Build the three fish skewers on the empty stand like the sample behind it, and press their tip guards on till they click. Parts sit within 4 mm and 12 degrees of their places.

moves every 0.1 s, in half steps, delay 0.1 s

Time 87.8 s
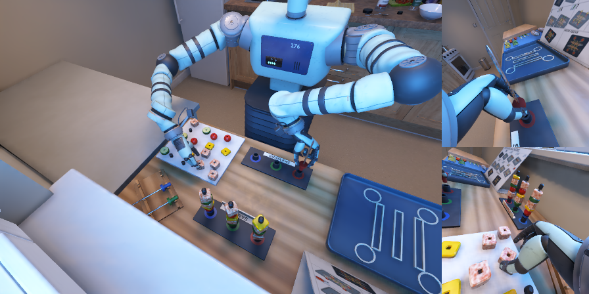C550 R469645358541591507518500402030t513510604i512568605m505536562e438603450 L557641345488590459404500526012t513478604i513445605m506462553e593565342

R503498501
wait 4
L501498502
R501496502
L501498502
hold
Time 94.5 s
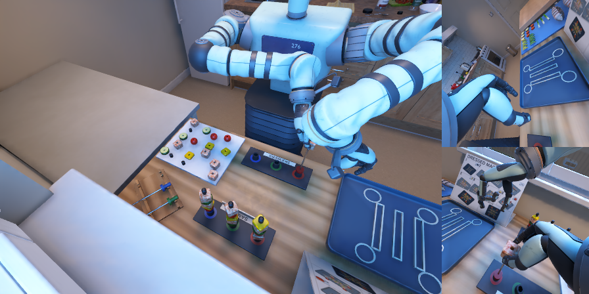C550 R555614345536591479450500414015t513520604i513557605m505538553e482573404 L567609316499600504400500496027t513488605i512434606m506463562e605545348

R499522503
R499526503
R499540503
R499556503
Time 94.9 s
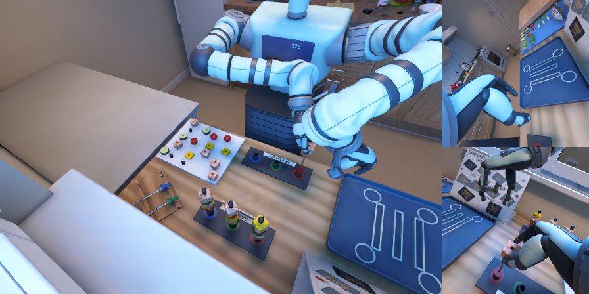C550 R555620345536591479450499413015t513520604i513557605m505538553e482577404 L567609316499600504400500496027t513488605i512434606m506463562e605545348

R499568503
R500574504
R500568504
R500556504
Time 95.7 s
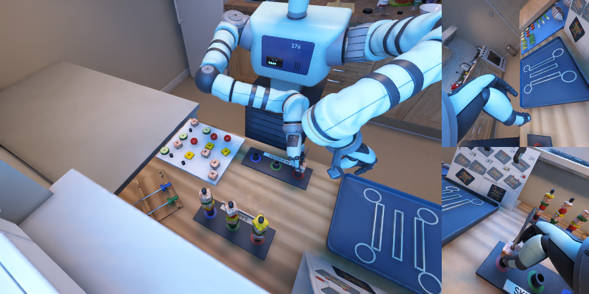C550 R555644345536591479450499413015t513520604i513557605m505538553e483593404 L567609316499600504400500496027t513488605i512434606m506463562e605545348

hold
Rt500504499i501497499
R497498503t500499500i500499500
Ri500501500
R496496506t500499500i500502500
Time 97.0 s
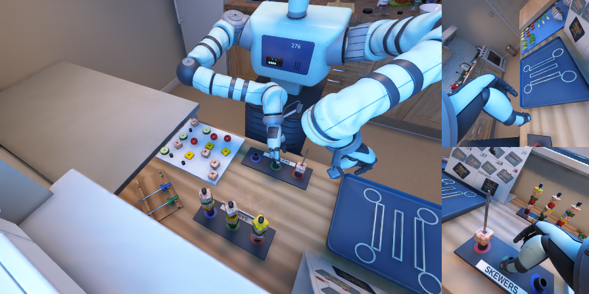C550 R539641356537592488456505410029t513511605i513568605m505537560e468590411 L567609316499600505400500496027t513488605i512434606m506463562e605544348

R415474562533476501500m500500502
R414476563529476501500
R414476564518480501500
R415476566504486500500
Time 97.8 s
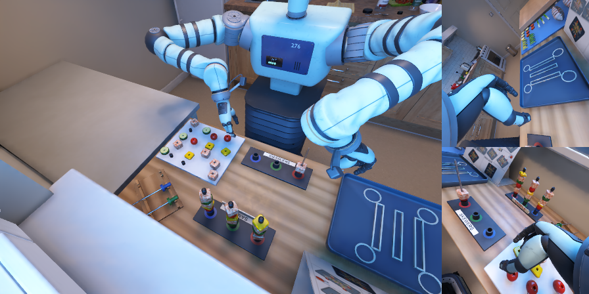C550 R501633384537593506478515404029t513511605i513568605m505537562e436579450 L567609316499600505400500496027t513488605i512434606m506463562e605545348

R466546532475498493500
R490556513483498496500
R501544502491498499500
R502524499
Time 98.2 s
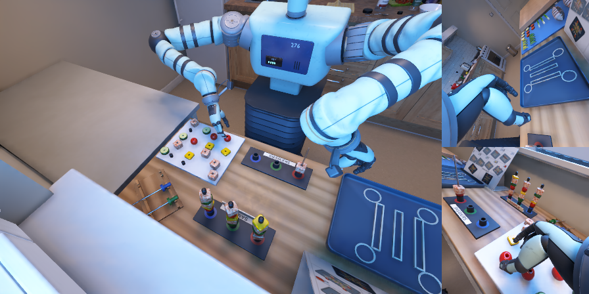C550 R494644389541591491479500402029t513511605i513568605m505537562e432590470 L566609317500600504400500496027t513488605i512434606m506463562e605545348

R503508501
hold
R501498502
hold
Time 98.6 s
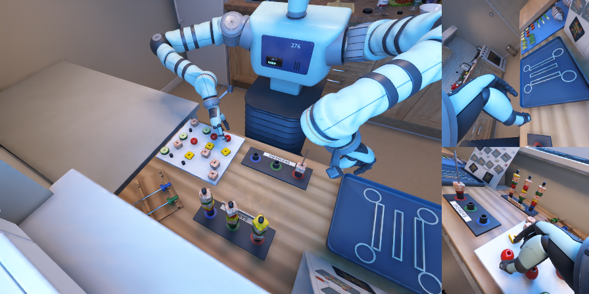C550 R495645389541591491479500402029t513511605i513568605m505537562e432591470 L567609316500600504400500496027t513488605i512434606m506463562e605545348

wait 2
R504496500
R504496498
hold
R503498501
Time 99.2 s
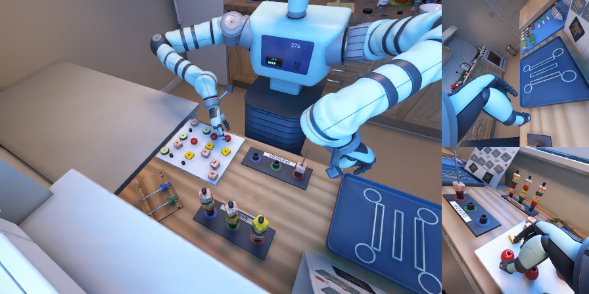C550 R495645388541591491479500402029t513511605i513568605m505537562e432591469 L567609316500600504400500496027t513488605i512434606m506463562e605545348

hold
hold
R501514502t500505500i500495500
R501530502
R503526501t500505500i500495500
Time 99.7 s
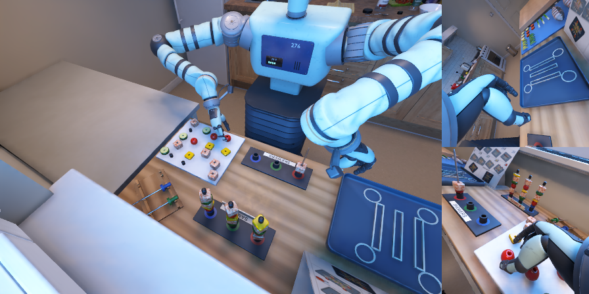C550 R495647388541591491479500402028t513512605i513567605m505537562e432592469 L567609316500600504400500496027t513488605i512434606m506463562e605545348

R503516501t500504500i500495500
R501508502t500504500i500495500
Rt500504500i500496500
Rt500504500i500496500
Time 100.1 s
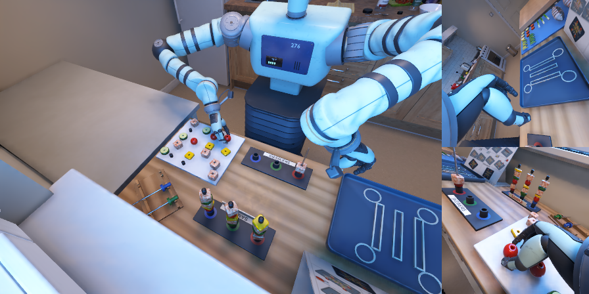C550 R495651388541591491479500402019t513517605i513560605m505537562e433596469 L567609316500600504400500496027t513488605i512434606m506463562e605545348

Rt500504500i500496500
Rt500505500i500495500
Rt500503499i500497499
Rt500507498i501493498m500500498
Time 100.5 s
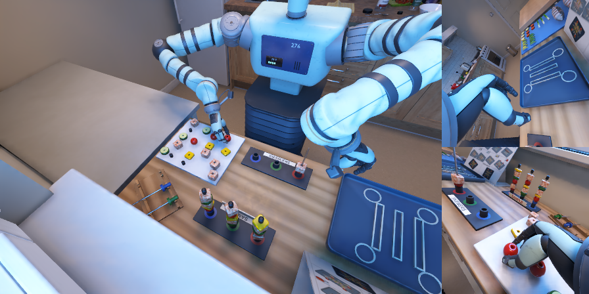C550 R495651388541591491479500402014t513520605i513557606m505537562e433596469 L567609316500600504400500496027t513488605i512434606m506463562e605545348

R503494501t500508498i501493498m500500497
R503476501t500509498i501492498
R506458500m500500497
R519452490497500499500
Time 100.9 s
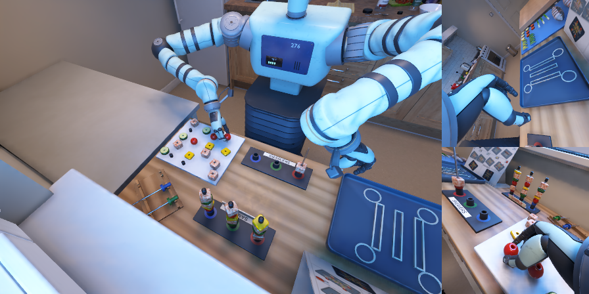C550 R495648388541591491479500402012t512522604i513556605m505537559e432594469 L566609316500600504400500496027t513488605i512434606m506463562e605545348

R536450476496502500500m500500497
R552452463492504501500
R566454455490504502500e520508413
R575452451488506503500t501507499m500500498
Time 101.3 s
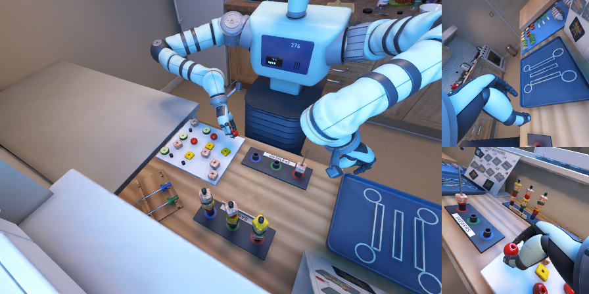C550 R504638382541590486478495403012t512522604i513556605m506537556e434593461 L567609317500600504400500496027t513488605i512434606m506463562e605545348

R576450448488506503500
R574450449490504502500
R575450451492502501500m500501498
R574450449498500501500
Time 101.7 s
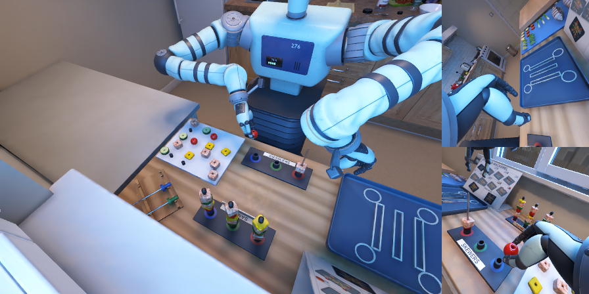C550 R522627369538590478474487404012t512522604i513556605m506537554e444593434 L567609316500600504400500496027t513488605i512434606m506463562e605545348

R571452448
R571452448506498498500
R573452447510494498500
R575460447512494497500
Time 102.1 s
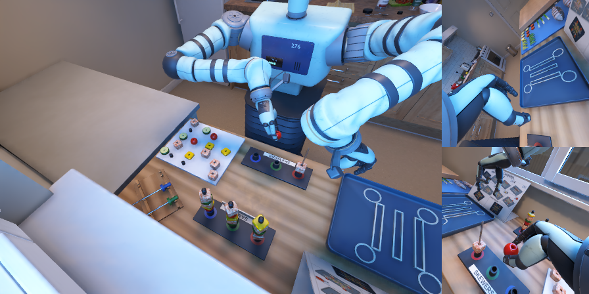C550 R539617357539591484476493403013t512522604i513556605m506538553e459585417 L567609316500600504400500496027t513488605i512434606m506463562e605545348

R573470447511494495500
R561482455507496497500
R546492465504498498500
R528498479
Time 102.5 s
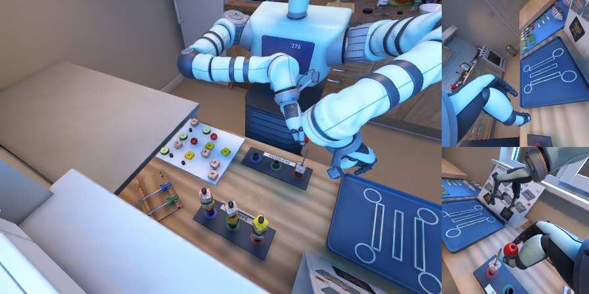C550 R552613347541591491479500402013t512522605i513556605m506538553e471581409 L567609316499600505400500496027t513488605i512434606m506463562e605545348

R514500492
R506498498
hold
Rt502508498
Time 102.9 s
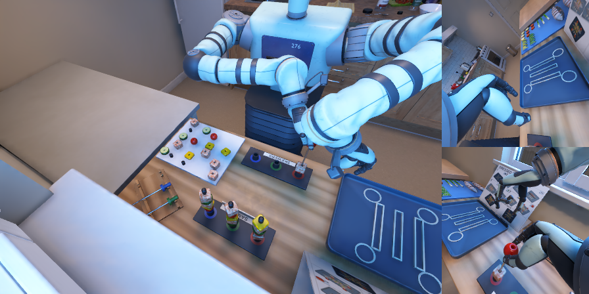C550 R555613345541591491479500402013t512522605i513556605m506538553e476581406 L567609316499600504400500496027t513488605i512434606m506463562e605545348

hold
hold
hold
R496498506
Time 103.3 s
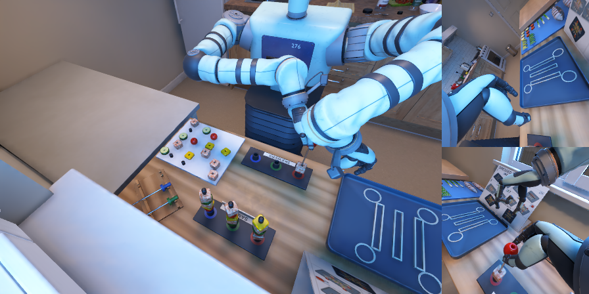C550 R555613345541591491479500402012t514522604i513556605m506538553e476581406 L567609316499600505400500496027t513488605i512434606m506463562e605545348

hold
hold
hold
R500506504
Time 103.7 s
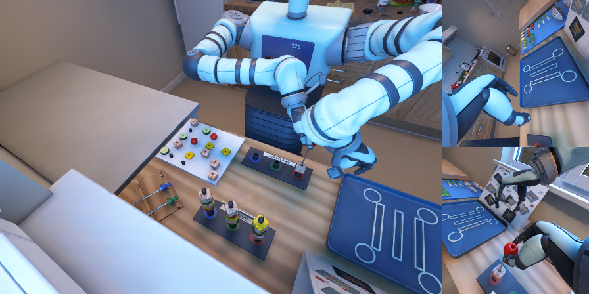C550 R555613345541591491479500402012t514522604i513556605m506538553e475582406 L567609316499600504400500496027t513488605i512434606m506463562e605545348

R500516504
R501520502
R499520503
R500528504
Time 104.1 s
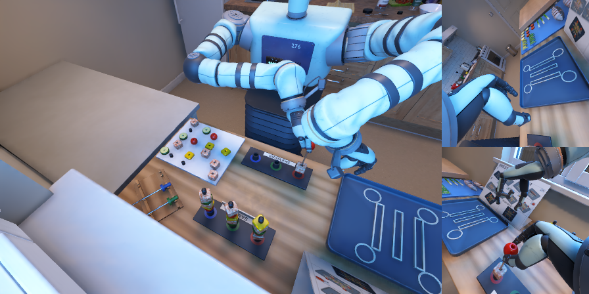C550 R555617345541591491479500402012t514522604i513556605m506538553e475584406 L567609316499600505400500496027t513488605i512434606m506463562e605545348

R500538504
R499552503
R499562503
R500558504
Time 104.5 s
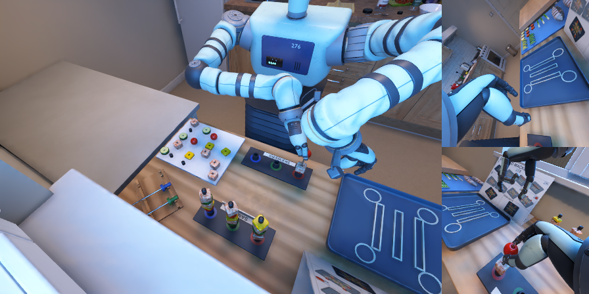C550 R555630345541591491479500402012t514522604i513556605m506538553e475593407 L567609316499600504400500496027t513488605i512434606m506463562e605545348

R500546504t499507498e500528504
R500530504
R499516503
hold
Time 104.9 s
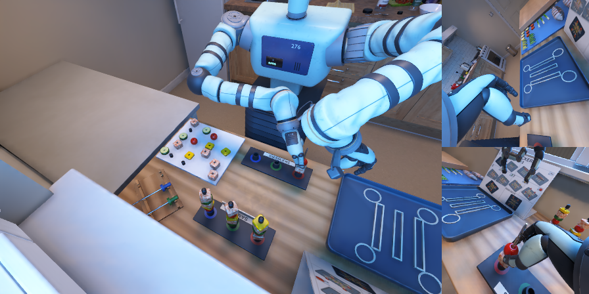C550 R555638345541591491479500402013t512522604i513556605m506538553e475597408 L567609316499600505400500496027t513488605i512434606m506463562e605545348

hold
hold
R499498503t501504499i501496499
R497498503t501500500i500499500
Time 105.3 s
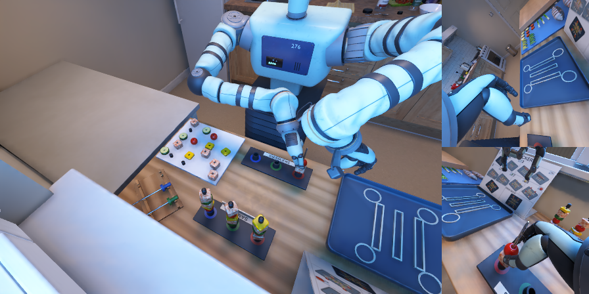C550 R555638345541591491479500402013t512522604i513556605m506538553e475598408 L567609316499600504400500496027t513488605i512434606m506463562e605545348

Rt500499500i500501500
R495496504t500499500i500502500
R493496505t500498500i500502500
R490496507t500497500i500503500
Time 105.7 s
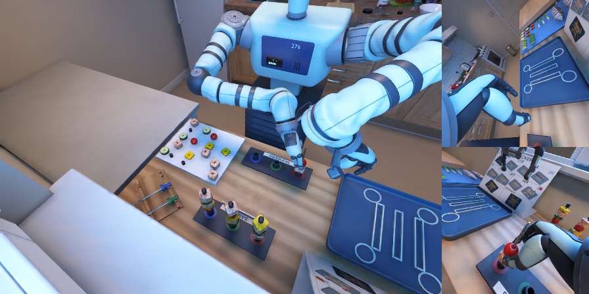C550 R554638345541591491479500402016t513520604i513558605m506538553e475598408 L567609316499600505400500496027t513488605i512434606m506463562e605545348

R474494511t500491500i500508500m500499503
R455492517502498499500t500488500i500512500m500500505
R437494531503498497500m500500505
R425496545507496495500m500500505
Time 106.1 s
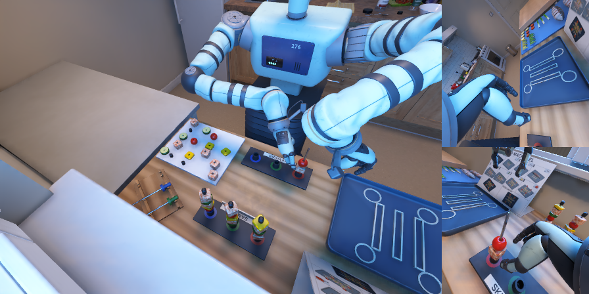C550 R547637348542591492480501402030t513510604i513568605m506537557e470597411 L567609316499600505400500496027t513488605i512434606m506463562e605545348

R419498556513494490500m500499504
R415500562516492487500m500499503
R416502564519488483500
R416502564521488483500m500500501
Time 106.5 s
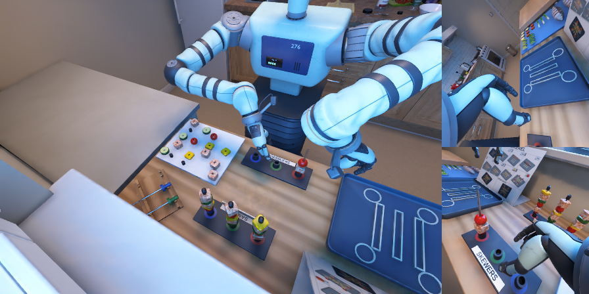C550 R527638362551586505487513402034t513507604i513571605m506536561e449596429 L567609316499600505400500496027t513488605i512434606m506463562e605545348

R414500564519490483500
R415500566514492487500
R417500566508496492500
R417500566504498498500
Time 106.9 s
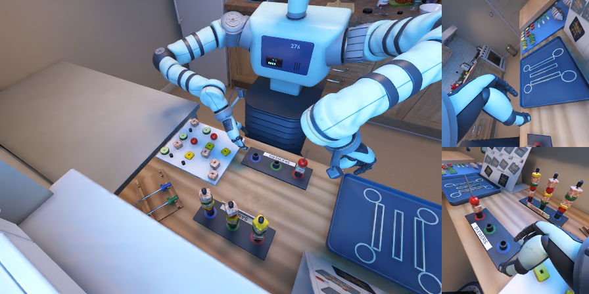C550 R510638374558580516493524403034t513507604i513571605m506537562e439594444 L567609316499600505400500496027t513488605i512434606m506463562e605545348

R418500567498502505500
R419500569489506511500
R420500568485508515500
R420500568483510516500
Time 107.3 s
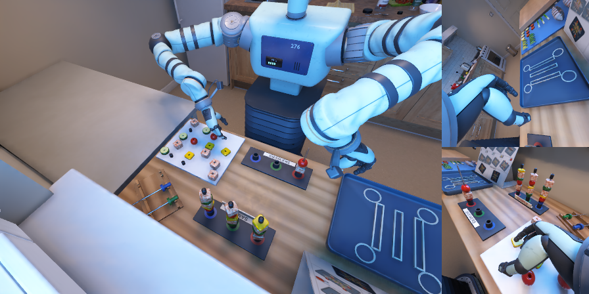C550 R489639390553585508488516402035t513507604i513571605m506537562e431587473 L567609316500600505400500496027t513488605i512434606m506463562e605545348

R425504564481510517500
R435512558483508516500
R454528541488506512500
R473538524492504508500
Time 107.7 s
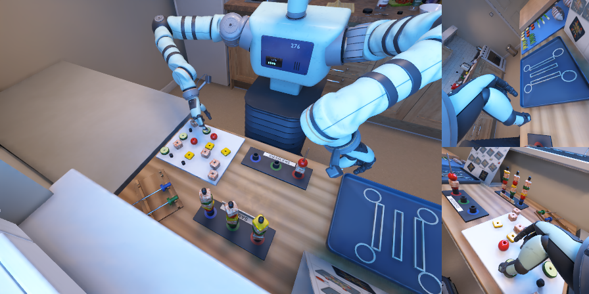C550 R475642401544590494481503402035t513507604i513571605m506537562e433581490 L567609317500600504400500496027t513488605i512434606m506463562e605545348

R488532512
R497520503
R503508501
hold
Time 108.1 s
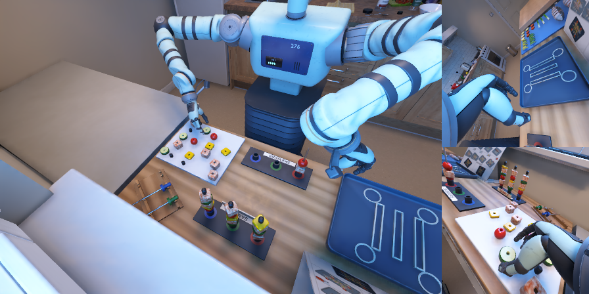C550 R472648403542590492480500402035t513507604i513571605m506537562e434583494 L566609316500600504400500496027t513488605i512434606m506463562e605545348

hold
hold
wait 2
R504498498
hold
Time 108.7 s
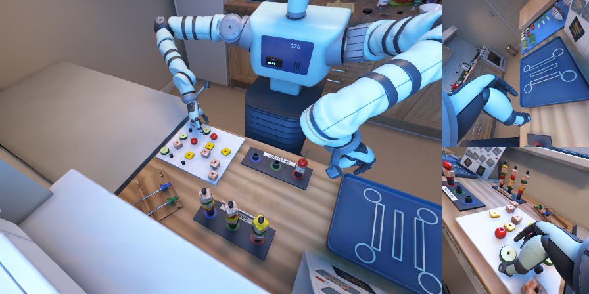C550 R472648403542590492480500402035t513507604i513571605m506537562e434583494 L566609316500600504400500496027t513488605i512434606m506463562e605545348

R504496500
hold
hold
hold
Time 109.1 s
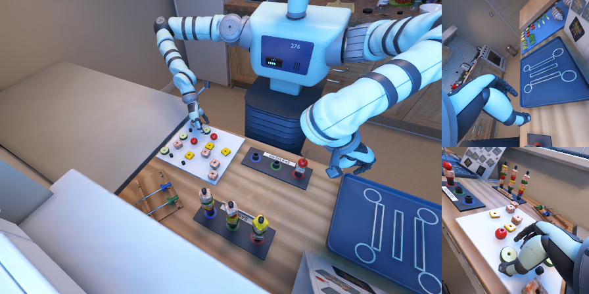C550 R473648403542590492480500402035t513507604i513571605m506537562e434583494 L566609317500600504400500496027t513488605i512434606m506463562e605545348

R503510501t500506500i500494500
R503520501499502503500
R503518501i500495500
R503510501t500504500i500495500
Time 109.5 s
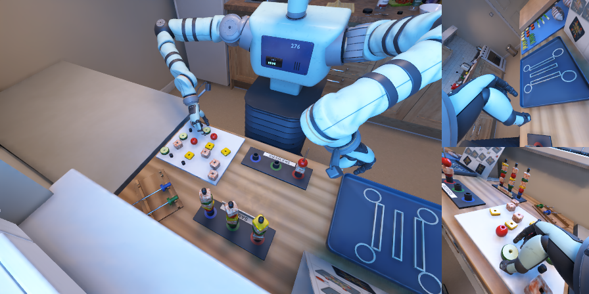C550 R473652402541591491479500402027t513512604i513566605m506537562e433586493 L566609316500600504400500496027t513488605i512434606m506463562e605545348

R503504501t500504500i500495500
Rt500504500i500495500
Rt500504500i500496500
Rt500501500i500498500
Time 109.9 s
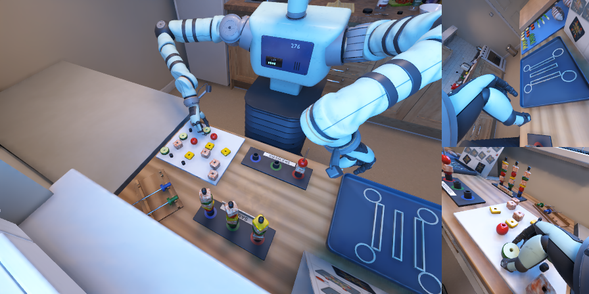C550 R473653403541591491479500402022t513515604i513561605m506537562e433587493 L567609317500600504400500496027t513488605i512434606m506463562e605545348

Rt500503500i501497500
Rt500507499i501493499m500500498
Rt500508499m500500497
R503494501t500509499i500492499
R502476499t500509499m500500497
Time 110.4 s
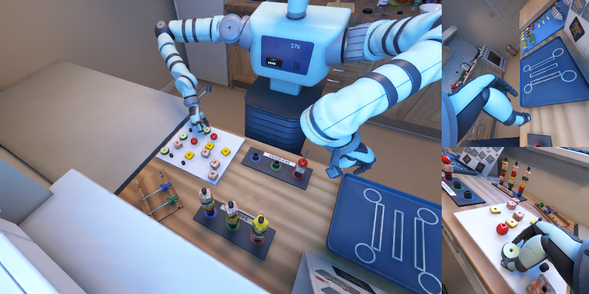C550 R473653403541591491479500402020t513516604i513559605m506537560e433587493 L566609317500600504400500496027t513488605i512434606m506463562e605545348

R507458497i501491498
R522454486m500500497e496482484
R541456474
R559460460
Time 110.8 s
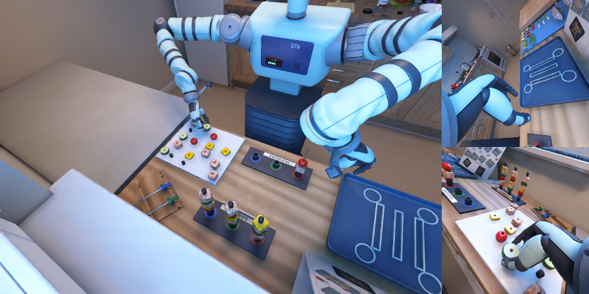C550 R476645400541591491479500402019t513516604i513558605m506537557e433584490 L566609317500600504400500496027t513488605i512434606m506463562e605545348

R572462450t501509498m500500498
R577462446
R581462444
R581462446m500501498
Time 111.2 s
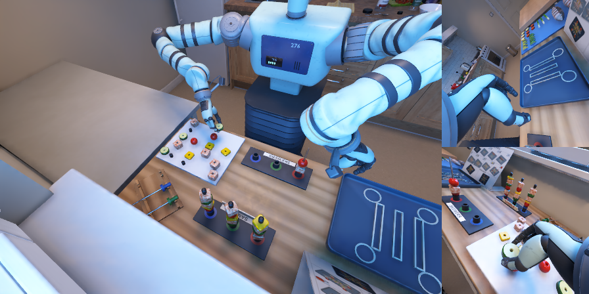C550 R489638391541591491479500402019t513516604i513559605m506537555e432590477 L566609316500600504400500496027t513488605i512434606m506463562e605545348

R581462446
R581462446499500498500
R579462445
R579462445
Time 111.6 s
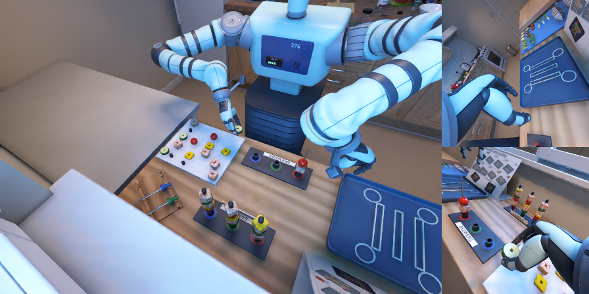C550 R509629377541591491479500402019t513517604i513559605m506538553e438594446 L567609316500600504400500496027t513488605i512434606m506463562e605545348

R580462447
R578462448
R580462447
R580462447
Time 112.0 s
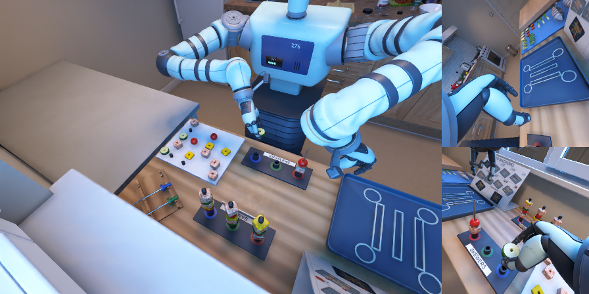C550 R525622366541591492479500402019t513517604i513559605m506538553e447591430 L567609316500600504400500496027t513488605i512434606m506463562e605545348

R577464446
R577472446
R577478446
R566488455
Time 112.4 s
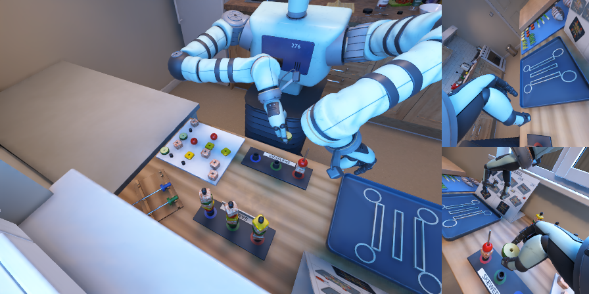C550 R543616354541591492479501402019t513517604i513559605m506538553e463585413 L567609316500600504400500496027t513488605i512434606m506463562e605545348

R550496468
R529498481
R513498490
R503498497
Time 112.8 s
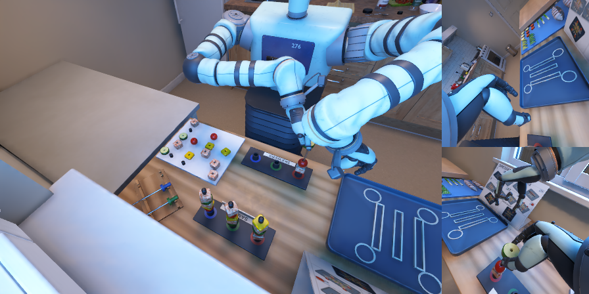C550 R555615346541591492479500402019t513517604i513559605m506538553e475584406 L567609316499600505400500496027t513488605i512434606m506463562e605545348

hold
hold
hold
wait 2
R498496505
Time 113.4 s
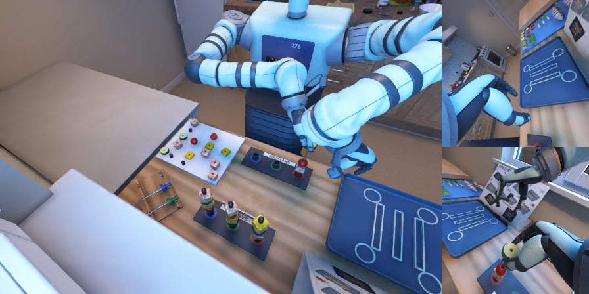C550 R555615345541591491479500402019t513517604i513559605m506538553e476585406 L567609316499600505400500496027t513488605i512434606m506463562e605545348

hold
R498496505
hold
hold
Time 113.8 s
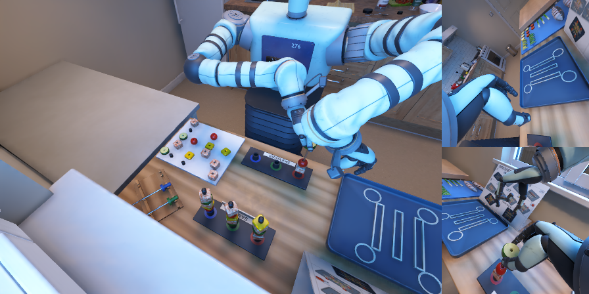C550 R555615345541591491479500402019t513517604i513559605m506538553e475584406 L567609316499600505400500496027t513488605i512434606m506463562e605545348

R501504502500498504500
R503512501499498507500
R503516501498500505500
R500522504
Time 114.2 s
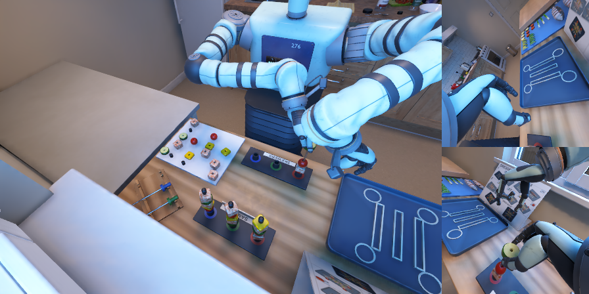C550 R555616345539592491480499402019t513517604i513559605m506538553e476585406 L567609316499600504400500496027t513488605i512434606m506463562e605545348

R500532504
R499540503
R499548503
R500548504
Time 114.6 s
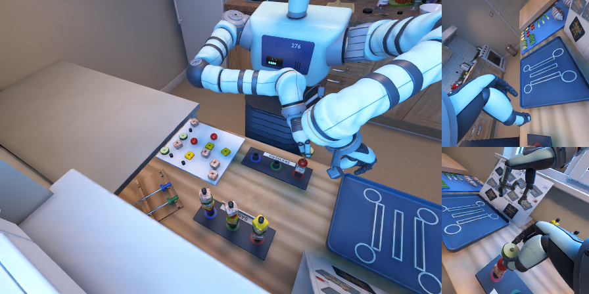C550 R555624345538592491480498402019t513517604i513559605m506538553e477590406 L567609316499600504400500496027t513488605i512434606m506463562e605545348

R500534504
R500520504
R499506503
R499500503
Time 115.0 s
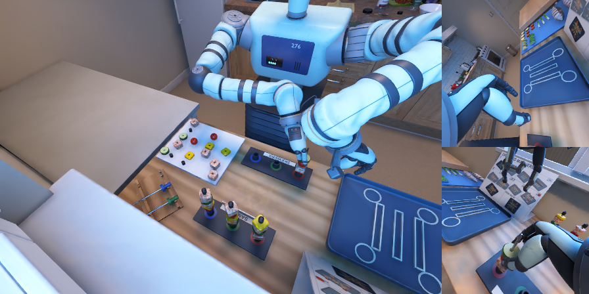C550 R555633345538592491480499402019t513517604i513559605m506538553e477596407 L567609316499600505400500496027t513488605i512434606m506463562e605545348

hold
hold
R497496503t501506500i501494499
Rt500502500i500498500
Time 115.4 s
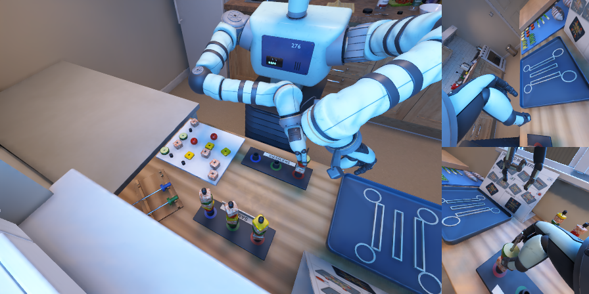C550 R555633345538592491480498402019t513516604i513559605m506538553e477596407 L567609316499600505400500496027t513488605i512434606m506463562e605545348

R497496503t500499500i500501500
R497496503i500501500
R495498504t500498500i500502500
R490496507t500498500i500502500
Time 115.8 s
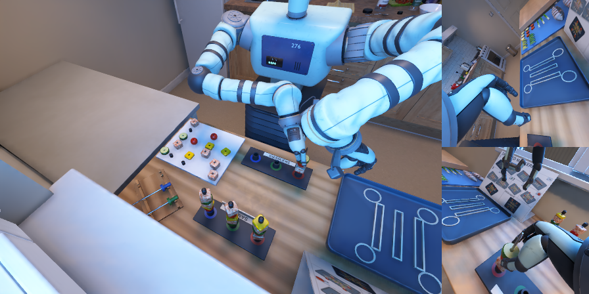C550 R555633345538592491480498402022t513515604i513561606m506538553e476596407 L567609316499600505400500496027t513488605i512434606m506463562e605545348

R472494512t500494500i500507500m500500501
R453494518500496500500i500507500m500499505e456492523
R437496531502490499500t500497500m500498506
R426498546504484498500m500499506
